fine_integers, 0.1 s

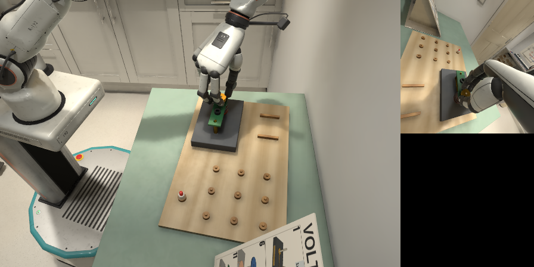R 657 141 108, 1 0 -100, -44 -90 0, 21, tips 26 46 176, 34 86 178, 8 91 178, -14 61 80, -31 59 73. Camera 829 -446 670, -25 59 -77, 94 33 -5
65726,14145,10829,-30597,7097,-194,2146,2591,4570,17617,3415,8631,17764,803,9061,17779,-1410,6100,7954,-3089,5901,7258

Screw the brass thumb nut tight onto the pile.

65607,14292,10807,-30649,6987,-139,2539,1811,4314,17611,3417,8880,17754,805,9261,17773,-1417,6068,7938,-3032,5896,7274
